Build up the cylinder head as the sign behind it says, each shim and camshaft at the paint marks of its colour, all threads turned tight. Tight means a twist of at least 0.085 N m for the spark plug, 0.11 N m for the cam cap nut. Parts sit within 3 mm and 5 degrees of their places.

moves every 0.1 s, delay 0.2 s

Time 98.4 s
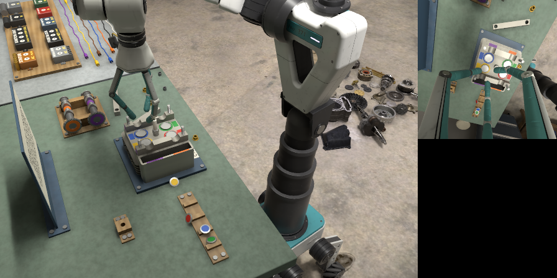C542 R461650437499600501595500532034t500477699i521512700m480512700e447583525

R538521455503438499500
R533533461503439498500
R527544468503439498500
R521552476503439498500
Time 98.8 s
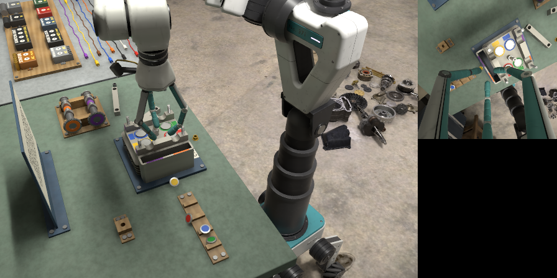C542 R472651423498600504558497582034t500477699i520512700m480512700e447581504

R515557484503438497500
R510556490503447497500e498532483
R506552495502464498500e499527488
R504539497501481499500
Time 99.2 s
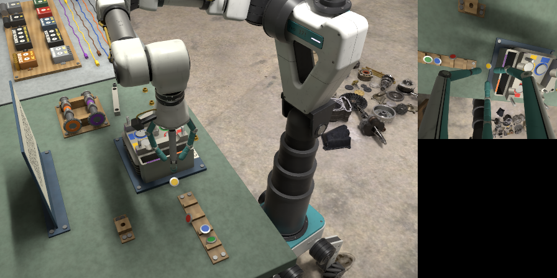C542 R479671413497600507481492598034t500477699i520512700m480512700e446591490

R503522499500492500500
hold
hold
hold
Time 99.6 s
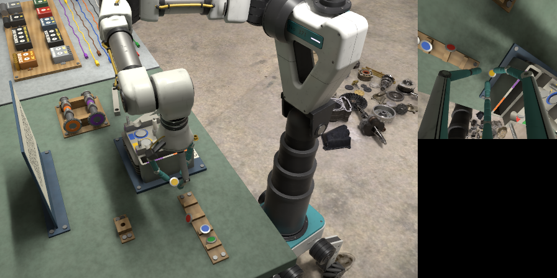C542 R480683412496600508458491590034t500477699i520512700m480512700e446599486

R501499500t500503501i503501500m497501500
hold
Rt500504501
Rt500505500
Rt500506500
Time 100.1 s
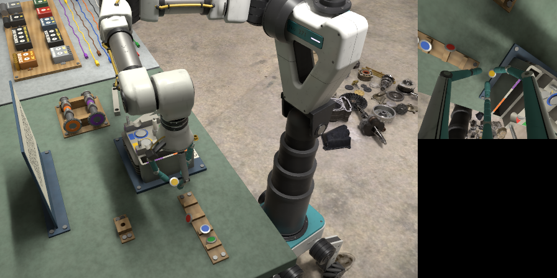C542 R480683413496600508458491590035t500479700i523513700m478513700e446599487

Rt500506500
Rt500505500
Rt500503499
Rt500502499
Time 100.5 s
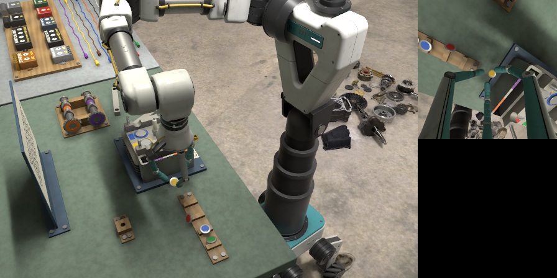C542 R480683413496600508458491590032t500486700i523513700m477513700e446599487

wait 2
R501501501
R500504502
R500510503
R500515502
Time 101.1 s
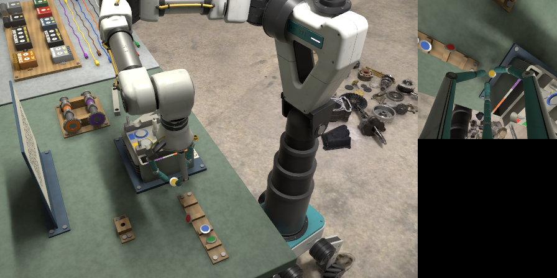C542 R480683413496600508458491590030t500489699i523513700m477513700e446599487

R501516502
R501514501
R501509501
hold
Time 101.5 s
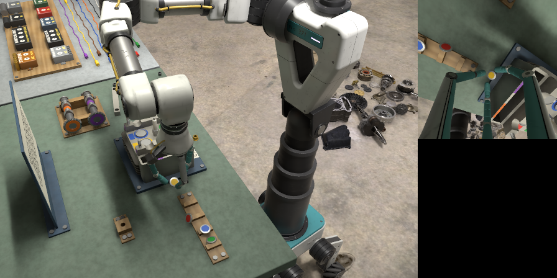C542 R480688413496600508458491590030t500489699i523513700m477513700e446601487

hold
Ri500501500m500501499
hold
Rt500500501m500501500
Ri494498500m505498500
